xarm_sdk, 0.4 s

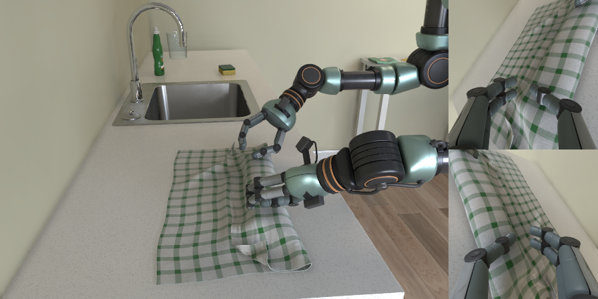R 518 -119 62, 68 47 -56, 73 -42 53, 20, tips 0 -19 145, 12 18 146, -12 18 146. L 527 119 61, 67 -49 -56, -74 -41 -53, 20, tips 0 19 145, 12 -18 147, -12 -18 147. Base. Camera 618 749 453, -4 -91 -41, -100 5 -2
right.set_servo_cartesian([518.4, -118.5, 61.7, 136.7, -39.3, 91.0])
right.set_gripper_position(136)
right.move_thumb(0.0, -19.2, 145.2)
right.move_index(11.5, 18.1, 146.3)
right.move_middle(-11.5, 18.1, 146.5)
left.set_servo_cartesian([526.9, 118.9, 61.2, -137.1, -39.6, -91.6])
left.set_gripper_position(134)
left.move_thumb(0.0, 19.1, 145.3)
left.move_index(11.5, -18.0, 146.7)
left.move_middle(-11.5, -17.6, 146.9)
base.move(0.0, 0.0, 0.0)

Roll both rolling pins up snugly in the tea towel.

right.set_servo_cartesian([558.0, -116.6, 49.1, 136.1, -39.9, 91.3])
right.set_gripper_position(139)
right.move_thumb(0.0, -19.9, 145.2)
right.move_index(11.5, 18.7, 146.3)
right.move_middle(-11.5, 18.4, 147.1)
left.set_servo_cartesian([567.1, 115.4, 48.6, -136.4, -40.0, -92.0])
left.set_gripper_position(135)
left.move_index(11.5, -18.4, 147.0)
left.move_middle(-11.5, -18.2, 147.1)
base.move(0.1, 0.1, 0.0)
